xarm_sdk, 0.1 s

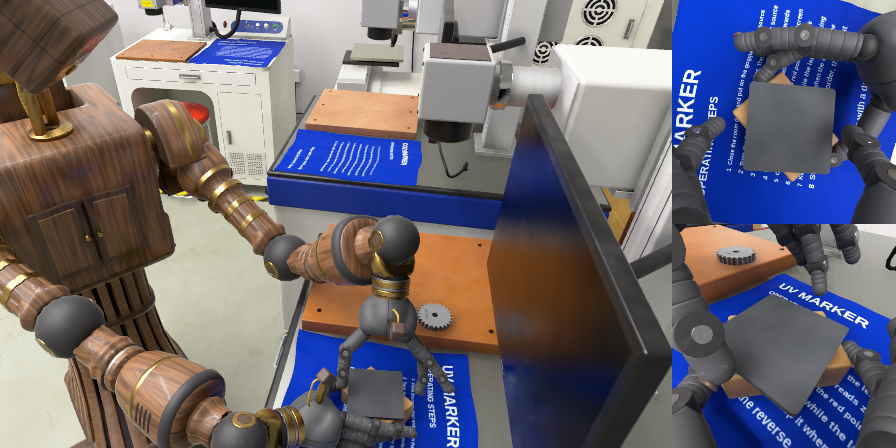R 736 239 -6, 11 93 -34, 99 -7 13, 102, tips 0 -61 145, 23 91 138, 0 59 147, -23 91 138. L 736 260 35, 32 -33 -89, -66 -75 4, 107, tips 0 63 145, 23 -102 129, 0 -62 147, -23 -101 131. Camera 1080 -114 702, -64 51 -58, 62 79 1
right.set_servo_cartesian([735.9, 238.9, -5.6, 159.5, -68.6, 105.0])
right.set_gripper_position(688)
right.move_thumb(0.0, -61.1, 144.6)
right.move_index(23.0, 91.3, 137.5)
right.move_middle(0.0, 58.6, 146.7)
right.move_ring(-23.0, 91.3, 137.5)
left.set_servo_cartesian([735.7, 260.5, 35.5, 177.3, -27.4, -39.9])
left.set_gripper_position(721)
left.move_thumb(0.0, 63.1, 145.0)
left.move_index(23.0, -102.2, 129.0)
left.move_middle(0.0, -61.6, 146.5)
left.move_ring(-23.0, -100.9, 130.8)

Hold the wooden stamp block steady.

right.set_servo_cartesian([735.7, 239.0, -5.6, 159.5, -68.6, 105.0])
right.set_gripper_position(767)
right.move_thumb(0.0, -69.1, 144.6)
right.move_index(23.0, 94.3, 135.5)
right.move_middle(0.0, 66.6, 146.7)
right.move_ring(-23.0, 94.3, 135.5)
left.set_servo_cartesian([734.6, 261.8, 49.9, 177.3, -27.9, -39.9])
left.set_gripper_position(728)
left.move_thumb(0.0, 63.8, 144.9)
left.move_index(23.0, -102.1, 129.3)
left.move_middle(0.0, -62.1, 146.5)
left.move_ring(-23.0, -103.1, 128.6)
